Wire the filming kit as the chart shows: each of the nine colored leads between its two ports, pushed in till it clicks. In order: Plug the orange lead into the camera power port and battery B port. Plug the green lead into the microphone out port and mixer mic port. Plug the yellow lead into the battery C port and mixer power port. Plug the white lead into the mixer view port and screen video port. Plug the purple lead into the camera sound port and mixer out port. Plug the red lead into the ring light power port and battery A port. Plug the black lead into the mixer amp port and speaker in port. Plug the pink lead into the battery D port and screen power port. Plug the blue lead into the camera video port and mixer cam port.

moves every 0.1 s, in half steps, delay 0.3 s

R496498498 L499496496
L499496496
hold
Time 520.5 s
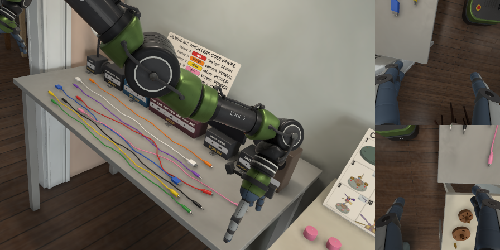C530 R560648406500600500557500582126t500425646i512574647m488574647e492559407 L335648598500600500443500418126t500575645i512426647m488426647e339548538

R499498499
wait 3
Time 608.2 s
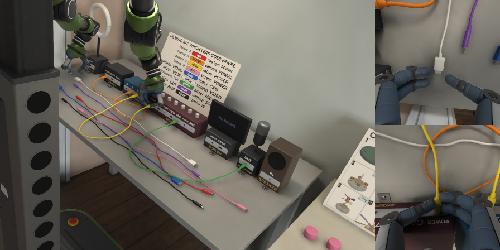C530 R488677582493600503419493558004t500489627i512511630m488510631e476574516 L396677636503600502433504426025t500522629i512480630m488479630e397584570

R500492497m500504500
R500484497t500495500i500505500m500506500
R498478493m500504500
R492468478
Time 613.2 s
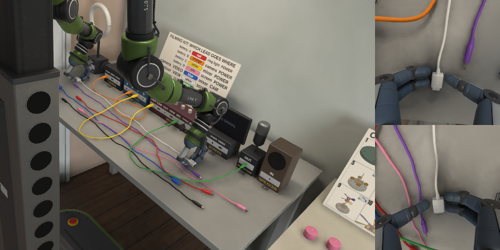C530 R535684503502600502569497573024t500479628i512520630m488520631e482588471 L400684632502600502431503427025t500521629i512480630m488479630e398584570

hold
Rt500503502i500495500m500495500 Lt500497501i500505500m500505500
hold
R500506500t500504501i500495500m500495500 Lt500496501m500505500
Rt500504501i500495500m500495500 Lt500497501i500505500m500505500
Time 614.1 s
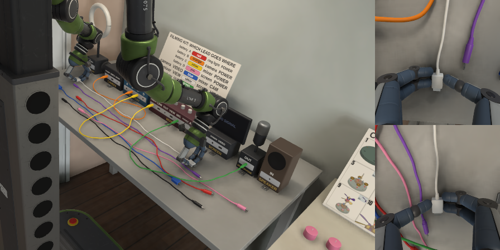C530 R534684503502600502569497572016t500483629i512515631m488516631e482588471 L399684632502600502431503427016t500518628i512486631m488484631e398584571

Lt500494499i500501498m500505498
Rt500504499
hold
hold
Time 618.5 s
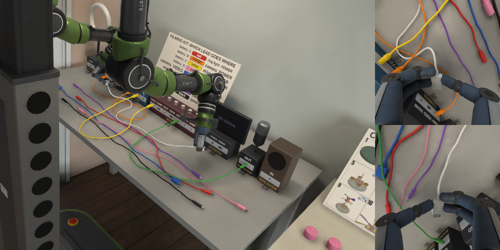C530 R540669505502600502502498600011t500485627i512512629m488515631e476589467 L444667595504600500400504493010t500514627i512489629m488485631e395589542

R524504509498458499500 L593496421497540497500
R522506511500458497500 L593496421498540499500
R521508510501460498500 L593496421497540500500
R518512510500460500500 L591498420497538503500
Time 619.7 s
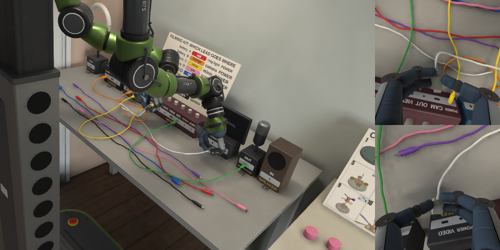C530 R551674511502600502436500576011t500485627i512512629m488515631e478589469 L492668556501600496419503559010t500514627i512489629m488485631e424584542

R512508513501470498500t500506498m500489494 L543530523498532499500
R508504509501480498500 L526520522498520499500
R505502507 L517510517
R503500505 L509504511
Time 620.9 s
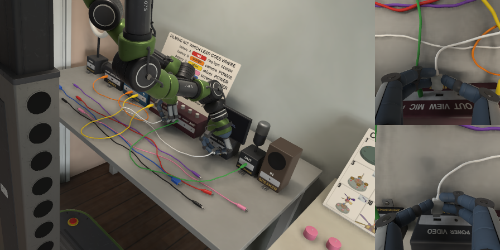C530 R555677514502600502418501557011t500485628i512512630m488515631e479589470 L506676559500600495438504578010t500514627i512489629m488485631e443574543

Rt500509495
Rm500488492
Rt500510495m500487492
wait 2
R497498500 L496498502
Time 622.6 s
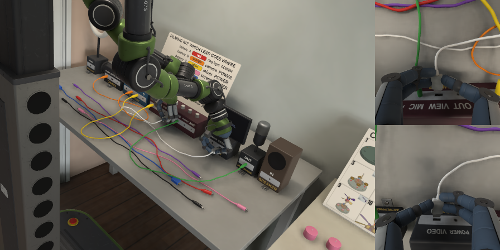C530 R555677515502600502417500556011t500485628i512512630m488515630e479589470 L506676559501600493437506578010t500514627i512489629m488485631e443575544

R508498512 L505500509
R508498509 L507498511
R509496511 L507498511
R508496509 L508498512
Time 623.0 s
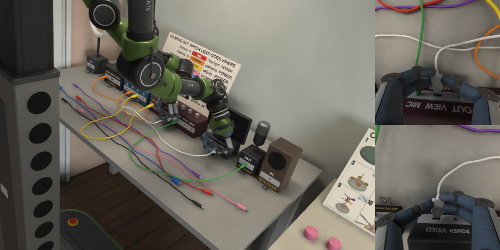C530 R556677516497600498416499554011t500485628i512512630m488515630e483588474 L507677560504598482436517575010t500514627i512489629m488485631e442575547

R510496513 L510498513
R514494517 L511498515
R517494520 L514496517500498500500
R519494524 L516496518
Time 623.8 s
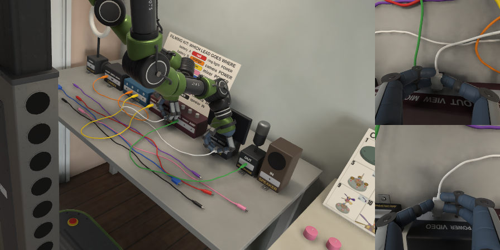C530 R558677517496600497416498554011t500486628i512513630m488515631e486587477 L509676562504598481436517575010t500514627i512489629m488484631e448571549

hold
hold
R518496523 L511496512
R516498519 L508498509
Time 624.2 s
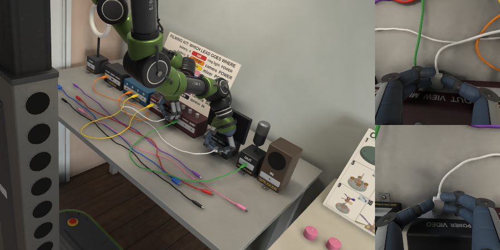C530 R558676517495600496416498554011t500486628i512513630m488515631e487587477 L509676563504598481436517575010t500514627i512489629m488484632e448570549

R511498515 L503498505
R507498511 L500500500
R502498507 L497500497
R502498507 L495500496
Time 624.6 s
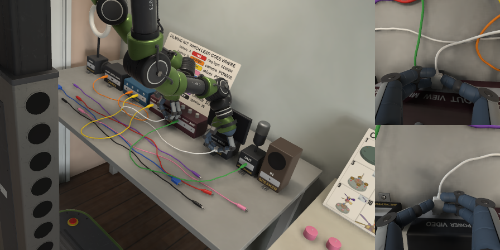C530 R558676517495600497416498554011t500486628i512513630m488515631e486587477 L509676563504598481436517575010t500514627i512489629m488484632e448571549

hold
L496500499
hold
hold
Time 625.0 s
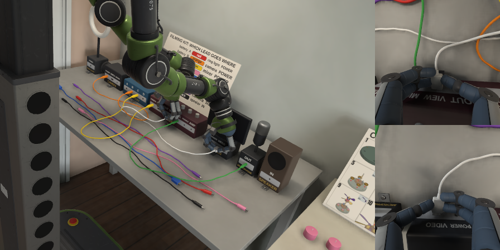C530 R557677517495600497416498554011t500486628i512513630m488515631e485588476 L509676562504598481436517575010t500514627i512489629m488484632e446572549

R499498502
R493498496
R488498490
R483498486
R485498487t500506496i500494497m500491495
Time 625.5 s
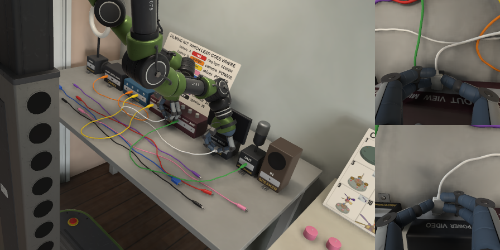C530 R557677517496600497416498554011t500486628i512513630m488515631e485588475 L509676562504598481436517575010t500514627i512489629m488484632e446572549

Rt500506497
Ri500495497
hold
hold
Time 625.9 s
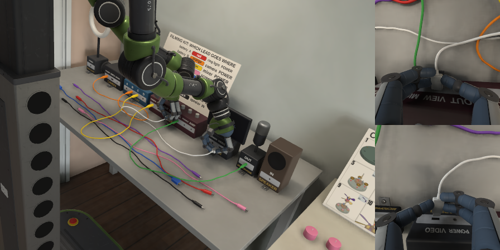C530 R555677515496600497416498554011t500486627i512512630m488515631e483588473 L509677562504598481436517575010t500514627i512489629m488484632e445573549

R500500500506498505500
R501500498511496512500
R503500497516494516500
R504500498516494516500
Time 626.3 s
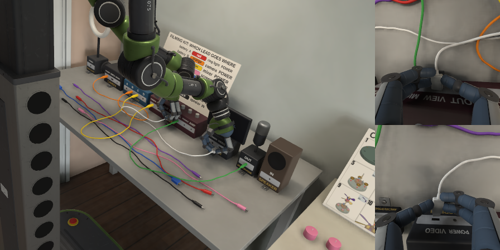C530 R555677515495600498416497554011t500485628i512512630m488515631e482588473 L509677562504598481436517575010t500514627i512489629m488484632e445573549

R506500502511496512500
R506498508
R507498511
R507498511
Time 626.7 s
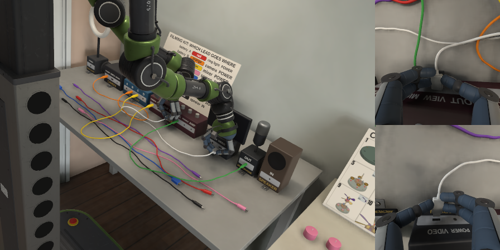C530 R556677515486599506415485551011t500485628i512512630m488515631e484588473 L509677562504598481436517575010t500514627i512489629m488484632e445573549

R507496511 L499500502
R507496511 L500500503
R510494513t500508496i500493496 L503500505
R513494516t500509495i500492496m500490495 L507498511
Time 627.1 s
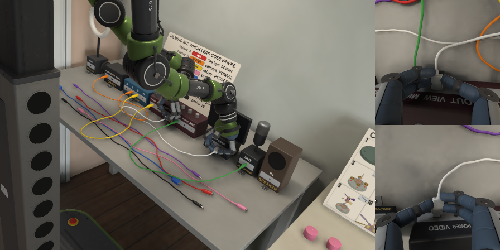C530 R557677517485599506415484550011t500486627i512513630m488515631e486588474 L509677562504598481436517575010t500514627i512489629m488484632e446572549

R516494519t500510494i500491495m500489494 L510498513
R517494520 L511498515
R516494518t500511494m500488494 L511496515
Ri500490495
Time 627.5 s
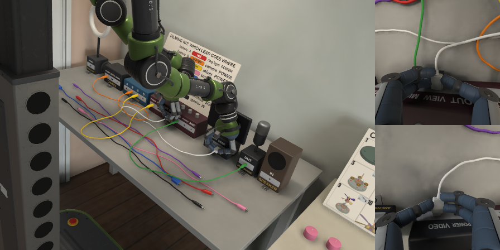C530 R558677518485599506415484550011t500486627i512513630m488515631e487587476 L509677562504598481436517575010t500514627i512489629m488484632e448571549

R514492517 L511494515
hold
hold
R513496516 L510498513
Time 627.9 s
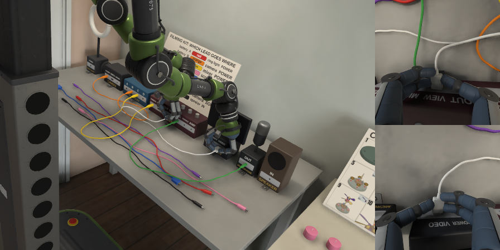C530 R558677518485599506415484550011t500486627i512513630m488516631e488587476 L509676563504598481436517575010t500514627i512489629m488484632e448570549

R510498513 L508498509
R502500504 L503498505
R497500500 L500500503
R494502495 L496500499
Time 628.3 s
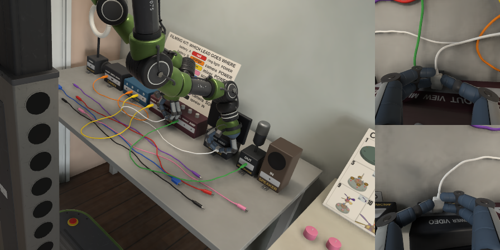C530 R559676519485599506415484550011t500486627i512513630m488516632e488587476 L509677563504598481436517575010t500514627i512489629m488484632e448571549

hold
hold
R494500498t500509495i500492496 L497500500
Rt500510493i500491495
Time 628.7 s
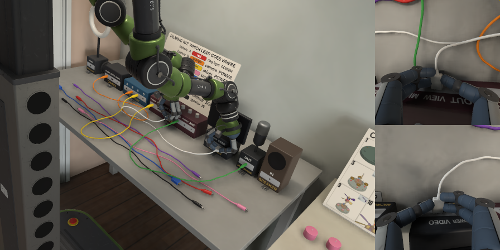C530 R559677518485599507415484550011t500486627i512512630m488515632e487588476 L509677562505598481436517575010t500514627i512489629m488484632e446572549

hold
Rt500511494
Lt500487492i500511494m500516491
L500500503t500486491i500512494
L502500507
L505498509i500512493
L510498513
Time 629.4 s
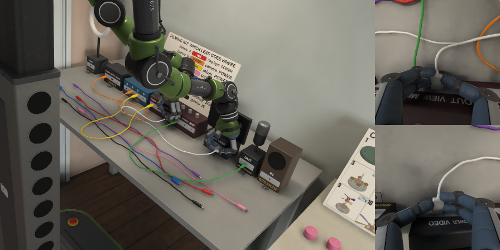C530 R559677518485599507415484550011t500486627i512512630m488515631e487588475 L509677562504598481436517575010t500514627i512489629m488484631e446572549

L513498516
L514496517
L514494517
hold
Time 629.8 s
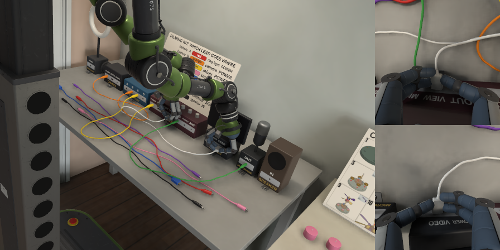C530 R559677518486599507415484550011t500486627i512512630m488515632e487588475 L509677563504598481436517575010t500513626i512489630m488484631e448571549

L514492517
hold
L514494517
L511496515
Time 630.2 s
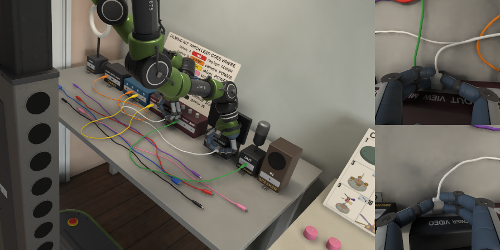C530 R559677518486599507415484550011t500486627i512512630m488515632e487587476 L509677563504598481436517575010t500513626i512489630m488484631e448571549

L508498509
L503498505
L497500500
L497500497
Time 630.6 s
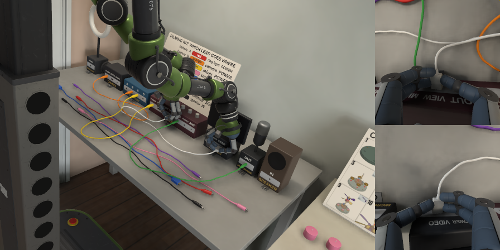C530 R559677518486599507415484550011t500486627i512512630m488515632e487587476 L509677563504598481436517575010t500513626i512489629m488484631e448571549

hold
hold
hold
Rt500508495i500494497m500491495 Lt500489493i500509495m500513493
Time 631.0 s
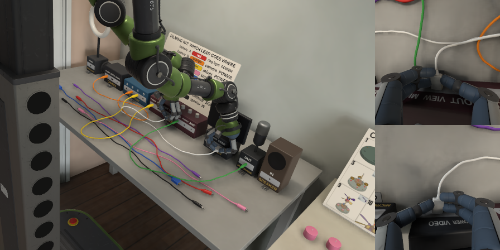C530 R559677518485599506415484550011t500486627i512512630m488515631e487588475 L509677562505598481436517575009t500513626i512489629m488484631e446572549

Rt500503499i500498499m500497499 L499500502t500496498i500503499m500505498
R497498500t500499500i500501500m500501500 Lt500501500i500499500m500499500
Rt500498500i500502500m500502500 L499498502t500502500i500498500m500498500
R497494500t500497500i500504500m500503500 L499494502t500503500i500496500m500497500
R498490499t500501500i500500499m500499500 L499488502t500499500i500501500m500501500
R498486499i500499500 L496478499t500503503i500499501m500502499
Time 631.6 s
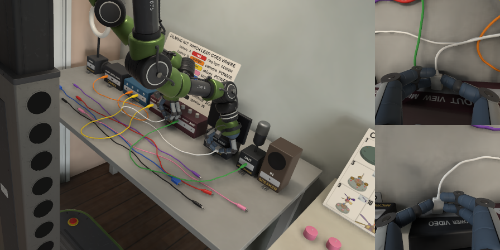C530 R558677518485599506415484550013t500485628i512513630m488517632e487588475 L509677562504598481436517575012t500514627i512488629m488483632e446572549

R497484497t500499501i500500501m500497498 L487468494t500500501i500502500m500505497
R494478492t500501500i500498500m500496497 L460458482t500497499i500502499m500506497
R490472487500502500500t500503499i500498499m500495497 L429456472t500500501i500497501m500501500
R487470478498512499500t500500501i500502500m500500501 L400464476502490501500i500497501
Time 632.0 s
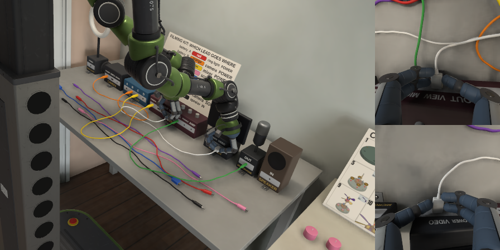C530 R558675518485599506415484550014t500484628i512514630m488517632e486588475 L509675562504598481436517575014t500516628i512487630m488483631e442575548

R487470476498522499500m500501501 L386478490500478503500
R488476471496534499500m500502501 L382492516502466504500
R489482467496542499500 L387498541500458506500
R488490464496548499500 L393502556502456507500
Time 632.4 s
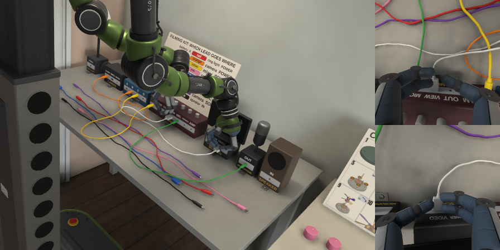C530 R557671515486599507418485555013t500485629i512514630m488514631e483588472 L495668559505598482432516572014t500516629i512485630m488485631e423584545

R490492463496548499500 L395504563502454507500
R487494463494548498500 L396504564503454505500
R485496462493548499500 L396504564503454505500
R484498460493548499500 L396502564503454505500
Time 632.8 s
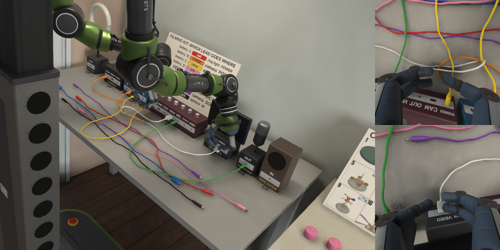C530 R555668509489599508435487574015t500484629i512516630m488515631e481588471 L477668567506599484416514553015t500517629i512485630m488485631e408587545

R484500460496548499500 L396504564505452507500
R483500462496548499500 L398504566505452507500
R481502463496548499500 L398504566505454507500
R481502466494548500500 L398504566503454505500
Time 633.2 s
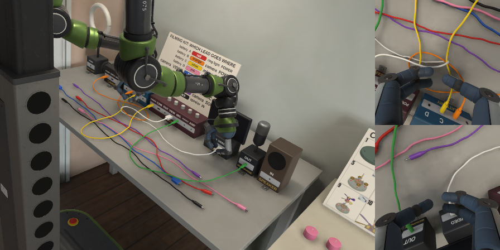C530 R553668503492599508458490590015t500484629i512516630m488515631e480589470 L460668578507599487405511528015t500517629i512485630m488485631e398589543

R480504465494548500500 L398502566503454505500
R480506465494548498500 L398504566505454507500
R477506465494548498500 L399502564505454507500
R479508466494548498500 L399502564505454507500
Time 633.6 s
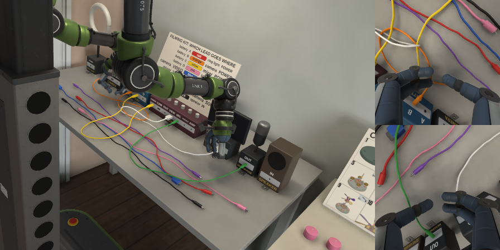C530 R550668497494600507485492599015t500484629i512516630m488515631e479589469 L443669590507599491400508501015t500517629i512485630m488485631e393589540

R479510466496548499500 L398502566504454508500
R480512468496548499500 L398504566504454508500
R479514469494548500500 L399504567504454508500
R482518472494548500500 L399504567505454507500
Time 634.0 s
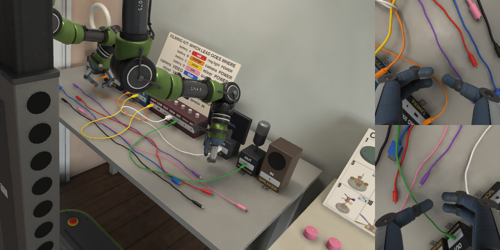C530 R547670492497600505510495599015t500484629i512516630m488515631e477589468 L428670599506600494403505478015t500517629i512485630m488485631e393589540

R483522473496548499500 L401508565505454507500
R487524478496548499500 L411518559505452507500
R489524483496548499500 L425530549503454505500
R493520489496544499500 L449532533503458505500
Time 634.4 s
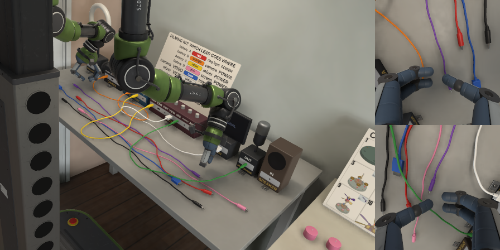C530 R544673487498600503537498593015t500484629i512516630m488515631e477589468 L411671611504600497412502452015t500517629i512485630m488485631e395589545

R495516493496538499500 L469530518503464505500
R497510495497524500500 L485522508502476504500
R498508496 L493514502
R498504496500504500500
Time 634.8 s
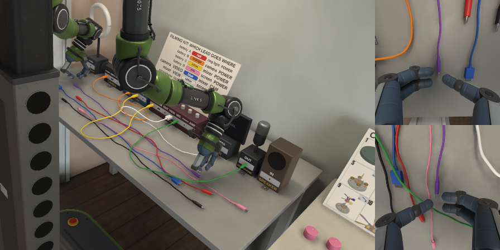C530 R543676484500600501561499579015t500484629i512516630m488515631e479589468 L399675618502600499428501431015t500517629i512485630m488485631e395588552

L498502499
R498500499
hold
hold
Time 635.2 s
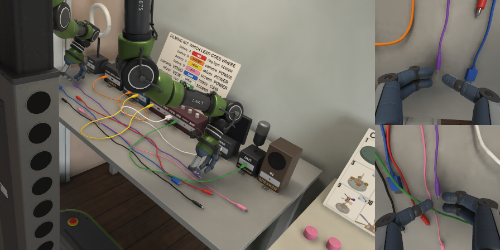C530 R542678484500600500567500574015t500484629i512516630m488515631e480589468 L398678619501600500433500426015t500517629i512485630m488485631e396588554

hold
R500500497
hold
R501500498
R501500498 L500500497
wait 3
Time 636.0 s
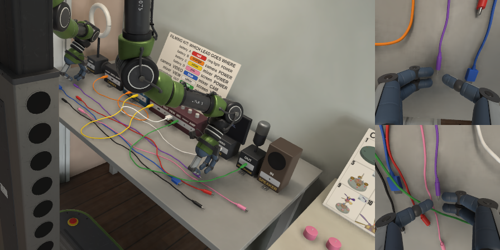C530 R543678484500600500567500574015t500484629i512516630m488515631e480589469 L398678619500600500433500426015t500517629i512485630m488485631e396588554

R495502503 L508502491
R489504509 L514508483
R486510517 L522518477
R482514521500502500500 L521526476
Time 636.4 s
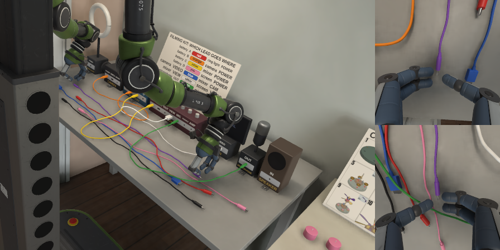C530 R542678484500600500567500574015t500484629i512516630m488515631e480589469 L399678619500600500433500426015t500517629i512485630m488485631e396588554

R486520520 L515528482
R488522514 L509522489
R495520506 L503514497
R496516502
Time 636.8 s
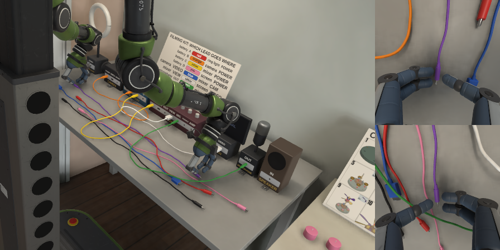C530 R540681487500600499568500574015t500484629i512516630m488515631e480589469 L402682615500600500433500426015t500517629i512485630m488485631e396588553

L498502499
R498506499
hold
R498500499500502500500
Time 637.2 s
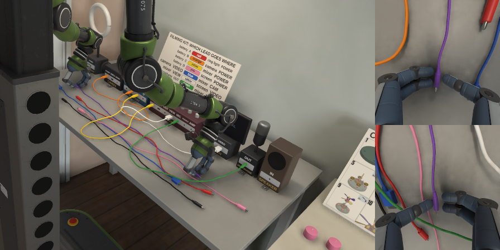C530 R540684488500600500568500573015t500484629i512516630m488515631e482588469 L402684615500600500433500426015t500517629i512485630m488485631e396588554

hold
Rt500504501i500496501m500496500 Lt500496500i500504500m500504500
Rm500495500 Lt500495500i500505500m500505500
Rt500505500i500495500m500495500 L498500499m500505500
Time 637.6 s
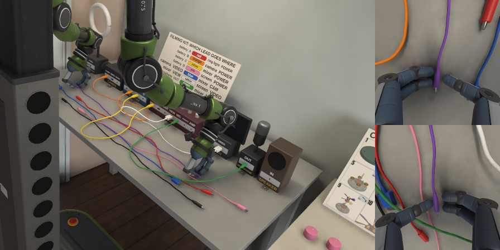C530 R539684488500600499568500573015t500484629i512516630m488515631e482588470 L402684615501600500433500426015t500517629i512485630m488485631e396588554

Rt500505500i500494500m500495500 Lt500495500i500505500m500505500
Rt500505500i500495500m500495500 Lt500495500i500505500m500505500
Rt500501500i500499500m500499500 Lt500501500i500505500m500500499
Rt500504497i500498498m500497498 Lt500497498i500502499m500503498
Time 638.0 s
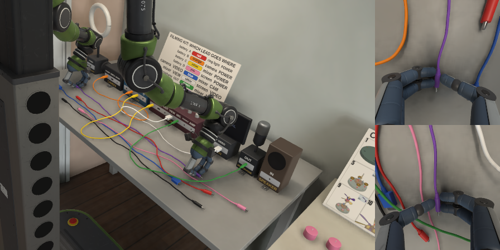C530 R539684488500600499568500573004t500489630i512510631m488510631e482588470 L402684615500600500433500426004t500511629i512490631m488490631e396588554

Lt500497497i500502498
Rt500505497i500496498m500495498 Lt500495497m500504498
Rm500496498 Lm500504499
hold
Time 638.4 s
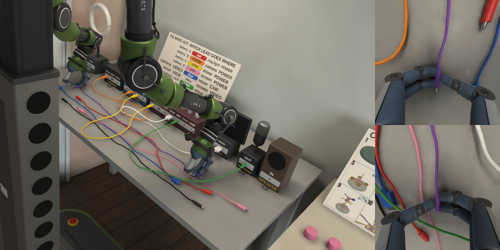C530 R539684488500600499568500573003t500490629i512510631m488510631e482588470 L402684615500600500433500426003t500511629i512491631m488490631e396588554

hold
hold
R498498499 L498496499
R498494499 L498492499
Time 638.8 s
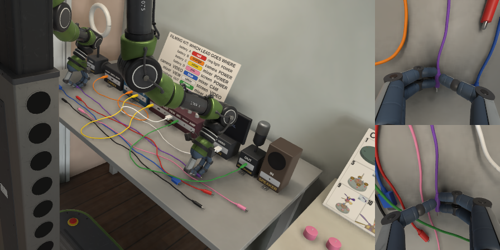C530 R539684488500600499568500573003t500490629i512510631m488510631e482588470 L402684615500600500433500426003t500511629i512491631m488490631e396588554

R500486497 L498486499
R500480497 L498480499t500497499i500503498m500503498
R498476499 L500476500
R498476499 L500476497i500504498m500504497
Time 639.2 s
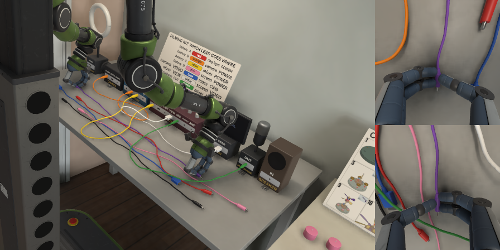C530 R540683488500600500568500573003t500490629i512510631m488510631e481588469 L402683615500600500433500426001t500509628i512491630m488491631e396588553

R500482500 L500482500t500497498
Lt500496498m500505497
Li500502500
Lt500495498m500506497
